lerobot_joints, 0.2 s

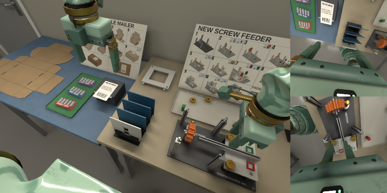R joints 79 38 -73 122 -144 128 127, 384 -133 1010, 0 0 -100, 100 -2 0, 32. L joints 130 63 -108 119 146 -115 92, 394 293 1134, 0 0 -100, 0 -100 0, 110. Torso joints 352. Base. Camera 132 31 1384, 59 26 -76, 39 -92 0
{"right_j1.pos": 79.0, "right_j2.pos": 37.5, "right_j3.pos": -73.3, "right_j4.pos": 122.1, "right_j5.pos": -143.9, "right_j6.pos": 127.7, "right_j7.pos": 127.4, "right_grip.pos": 29, "left_j1.pos": 129.9, "left_j2.pos": 63.3, "left_j3.pos": -108.4, "left_j4.pos": 118.9, "left_j5.pos": 146.5, "left_j6.pos": -114.6, "left_j7.pos": 91.8, "left_grip.pos": 100, "t1.pos": 352.0, "forward.pos": 0.0, "left.pos": 0.0, "turn_left.pos": 0.0}

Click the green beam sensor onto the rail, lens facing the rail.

{"right_j1.pos": 81.9, "right_j2.pos": 31.0, "right_j3.pos": -79.3, "right_j4.pos": 112.1, "right_j5.pos": -141.6, "right_j6.pos": 120.4, "right_j7.pos": 106.9, "right_grip.pos": 29, "left_j1.pos": 130.0, "left_j2.pos": 63.4, "left_j3.pos": -108.4, "left_j4.pos": 119.0, "left_j5.pos": 146.5, "left_j6.pos": -114.6, "left_j7.pos": 91.8, "left_grip.pos": 100, "t1.pos": 351.9, "forward.pos": 0.0, "left.pos": 0.0, "turn_left.pos": 0.0}
